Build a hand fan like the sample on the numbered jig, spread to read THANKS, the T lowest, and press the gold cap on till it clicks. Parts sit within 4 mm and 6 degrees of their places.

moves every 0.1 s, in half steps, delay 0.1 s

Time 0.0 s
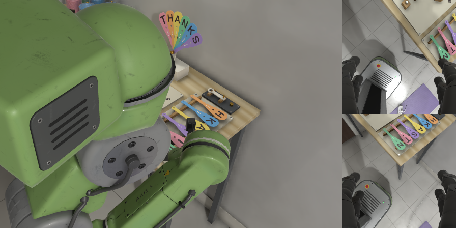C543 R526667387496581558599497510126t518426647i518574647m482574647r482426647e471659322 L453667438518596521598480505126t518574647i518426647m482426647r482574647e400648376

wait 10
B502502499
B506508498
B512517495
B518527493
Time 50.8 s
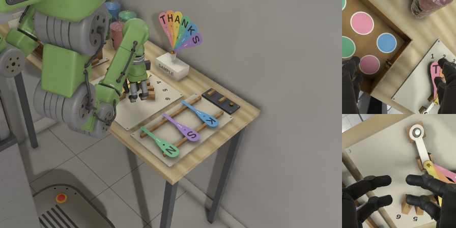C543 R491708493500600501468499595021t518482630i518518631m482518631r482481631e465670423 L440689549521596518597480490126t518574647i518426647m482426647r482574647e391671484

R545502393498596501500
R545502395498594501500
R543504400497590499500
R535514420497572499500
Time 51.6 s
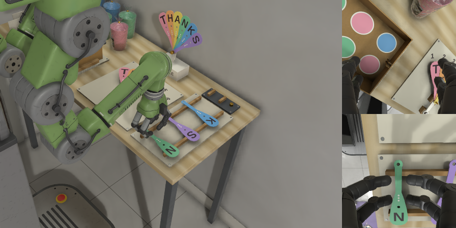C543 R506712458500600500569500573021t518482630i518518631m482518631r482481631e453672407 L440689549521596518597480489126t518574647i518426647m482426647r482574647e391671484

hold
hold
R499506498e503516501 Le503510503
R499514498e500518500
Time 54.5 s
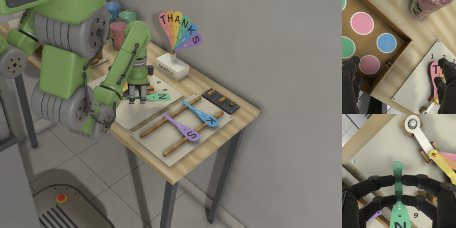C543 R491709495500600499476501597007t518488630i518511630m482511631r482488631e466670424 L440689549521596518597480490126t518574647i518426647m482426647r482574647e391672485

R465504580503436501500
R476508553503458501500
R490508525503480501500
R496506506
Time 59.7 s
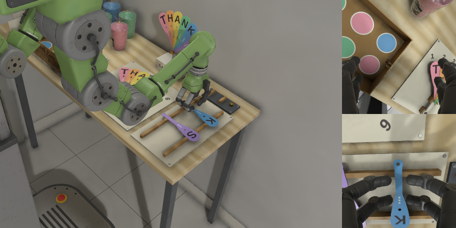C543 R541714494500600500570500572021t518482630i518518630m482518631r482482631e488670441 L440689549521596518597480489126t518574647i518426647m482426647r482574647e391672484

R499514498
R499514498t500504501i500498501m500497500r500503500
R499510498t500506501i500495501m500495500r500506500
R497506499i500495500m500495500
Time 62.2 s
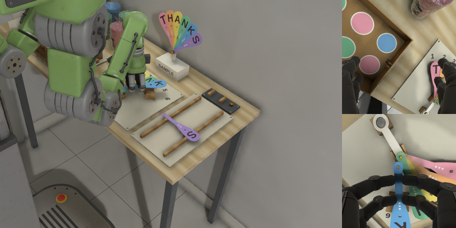C543 R488709508501600500468501595007t518488630i518511631m482511631r482489631e468671437 L440689549521596518597480489126t518574647i518426647m482426647r482574647e391672484

hold
hold
hold
R501500496
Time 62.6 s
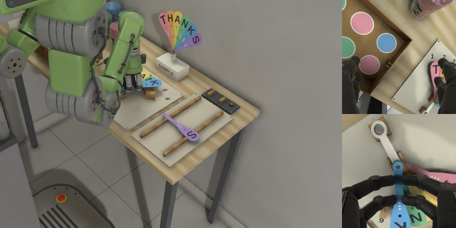C543 R486711508500600500465500594007t518488630i518511631m482511631r482489631e468671437 L440689549521596518597480489126t518574647i518426647m482426647r482574647e391672484

R501502496
R501506496500502500500
R499510498
R499512498
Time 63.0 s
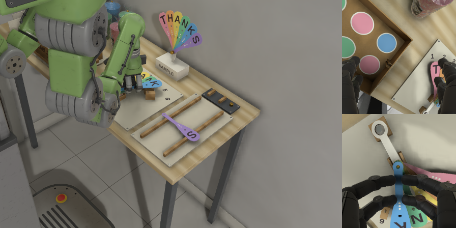C543 R486711508500600500465500594007t518488630i518511631m482511631r482489631e468672436 L440689549521596518597480489126t518574647i518426647m482426647r482574647e391672484

R499510498
hold
hold
hold
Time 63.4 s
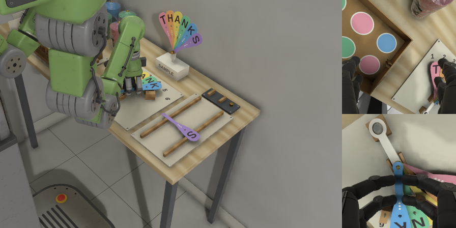C543 R486713508500600500466500594007t518488630i518511631m482511631r482489631e468672436 L440689549521596518597480489126t518574647i518426647m482426647r482574647e391672484

R499500498t500502499i500495498m500496498r500505498
Rt500501500i500499500m500499500r500501500
R499500498t500499500i500501500m500501500r500499500
Rt500498500i500502500m500502500r500498500
Rt500497500i500503500m500503500r500497500
Rt500494500i500507500m500507500r500493500
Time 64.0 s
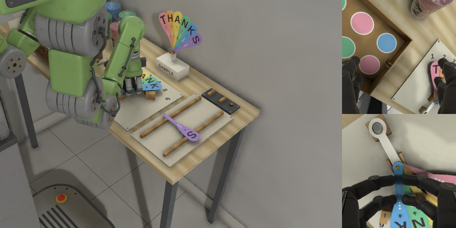C543 R486713508500600500466500594008t518487630i518512631m482512631r482488631e468673436 L440689549521596518597480489126t518574647i518426647m482426647r482574647e391672484

hold
Rr500496499
hold
R499498498
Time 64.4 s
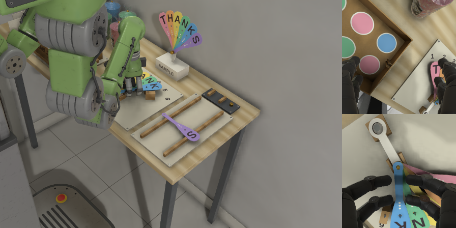C543 R486713508500600500466500594021t518482630i518518631m482519631r482482631e468673436 L440689549521596518597480489126t518574647i518426647m482426647r482574647e391672484

R499492498
R499486498
R503480497500502500500
R508474493500506500500
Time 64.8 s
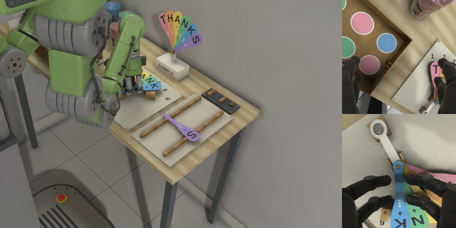C543 R486712508500600500466500594021t518481630i518519631m482519631r482482630e468672436 L440689549521596518597480489126t518574647i518426647m482426647r482574647e391672484

R529476473500524500500e504482486 Le500502500
R557486450500548500500
R583496428500570500500
R596498417500582500500
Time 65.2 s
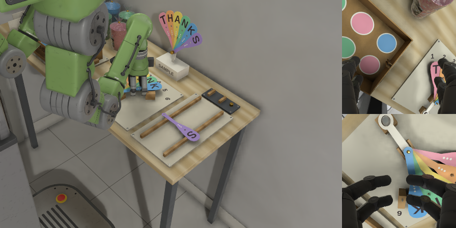C543 R494708501500600500489500599021t518481630i518519631m482519631r482482630e468670433 L440689549521596518597480489126t518574647i518426647m482426647r482574647e391672484

R601500413499586498500
R603504412497586499500
R593510420497580499500
R576520435499566498500
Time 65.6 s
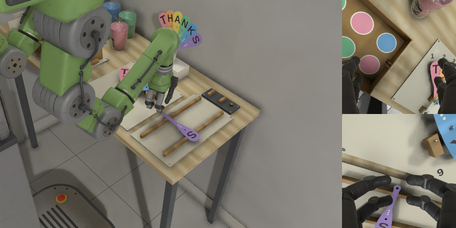C543 R515708483500600500548500588021t518481630i518519631m482519631r482482630e470672426 L440689549521596518597480489126t518574647i518426647m482426647r482574647e391672485

R550524457499544498500
R524522479499520498500
R506514494499506498500
hold
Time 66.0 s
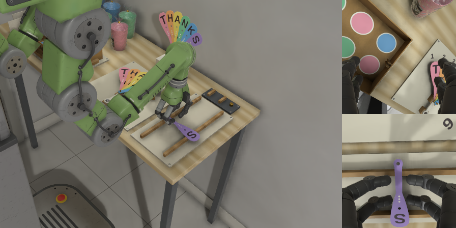C543 R524713476500600500569500572021t518481630i518519631m482519631r482482630e472674425 L440689549521596518597480489126t518574647i518426647m482426647r482574647e391672485

hold
hold
R497500499
R497506499
R497512499
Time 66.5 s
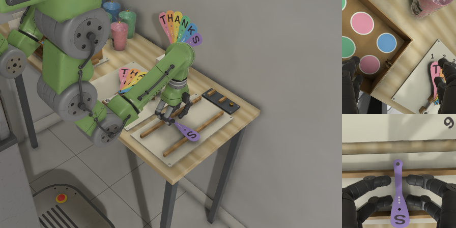C543 R524713476500600500570500572021t518481630i518519631m482519631r482482630e471675424 L440689549521596518597480489126t518574647i518426647m482426647r482574647e391672485

R497514499
R499514498t500503500i500497499m500497499r500503500
R499510498t500506500i500495499m500494499r500505500
R499506498i500495500
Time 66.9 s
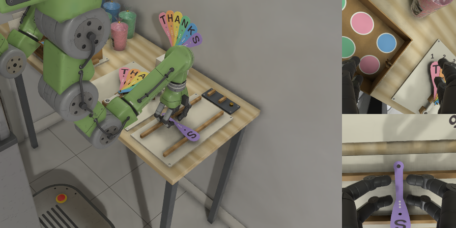C543 R524716476500600500569500572020t518482630i518518631m482519631r482482630e471676424 L440689549521596518597480489126t518574647i518426647m482426647r482574647e391672485

Ri500495500m500495500r500505500
Rt500502500i500496500m500495500r500505500
Rt500502500i500495500r500505500
Rt500503500m500495500r500505500
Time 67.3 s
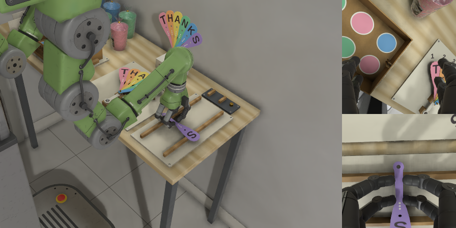C543 R524717476500600500569500572009t518487630i518512630m482512630r482488630e471676424 L440689549521596518597480489126t518574647i518426647m482426647r482574647e391672485

Rt500503501i500500501m500500499r500501500
Rt500500499i500498499m500497498r500503498
Rt500502498i500494497m500494496r500506496
Rt500504497i500491495m500491495r500509495
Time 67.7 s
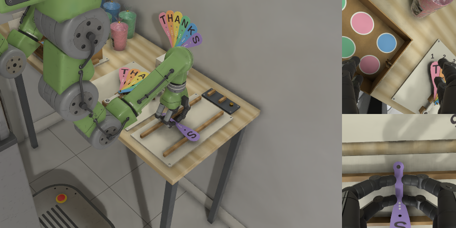C543 R524717476500600500569499572007t518489630i518512631m482512631r482489631e471676424 L440689549521596518597480489126t518574647i518426647m482426647r482574647e391672485

R499500498r500509495
R499490498
R496480501500498500500
R479466514500488500500
